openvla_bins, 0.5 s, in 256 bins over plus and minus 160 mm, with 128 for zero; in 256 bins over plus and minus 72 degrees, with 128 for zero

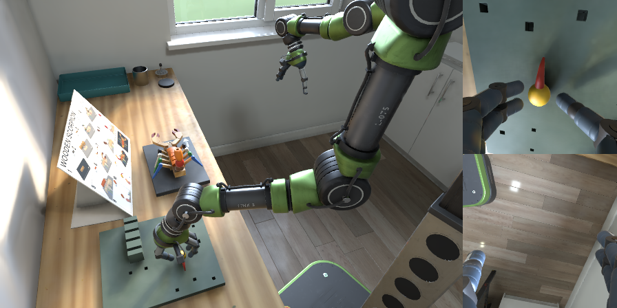R 259 -300 1334, -3 75 66, -63 -52 57, 126, tips 0 -75 146, 12 74 147, -12 74 147. L -147 286 895, 8 66 74, -94 30 -17, 37, tips 0 28 145, 12 -27 146, -12 -26 147. Base. Camera 851, 3 -75 -66

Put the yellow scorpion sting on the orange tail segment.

128 128 128 128 128 128 255 128 128 128 128 128 128 128 128 128 128 128 128 128 128 128 57 128 124 128 128 131 128 128 132 128 128 128 128
